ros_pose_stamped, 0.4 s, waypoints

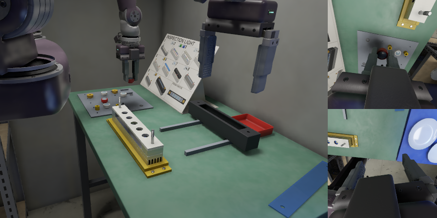R 380 -325 293, 0 0 -100, 31 -95 0, 94. L 405 233 137, 0 1 -100, -100 -2 0, 26. Base. Camera 81 -643 405, 44 81 -39, 89 -46 5
right_pose: {position: {x: 0.3802, y: -0.3253, z: 0.2929}, orientation: {x: -0.988, y: -0.157, z: 0.000, w: 0.002}}
right_gripper: {position: 0.0935}
left_pose: {position: {x: 0.4052, y: 0.2327, z: 0.1371}, orientation: {x: -0.716, y: 0.698, z: 0.002, w: 0.004}}
left_gripper: {position: 0.0260}
base: {forward: 0.0000, left: 0.0000, turn_left: 0.000}

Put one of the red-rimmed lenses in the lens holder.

right_pose: {position: {x: 0.3803, y: -0.3259, z: 0.2927}, orientation: {x: -0.988, y: -0.157, z: 0.000, w: 0.002}}
right_gripper: {position: 0.0940}
left_pose: {position: {x: 0.3698, y: 0.0898, z: 0.1399}, orientation: {x: -0.717, y: 0.697, z: 0.002, w: -0.001}}
left_gripper: {position: 0.0000}
base: {forward: 0.0000, left: 0.0001, turn_left: 0.000}
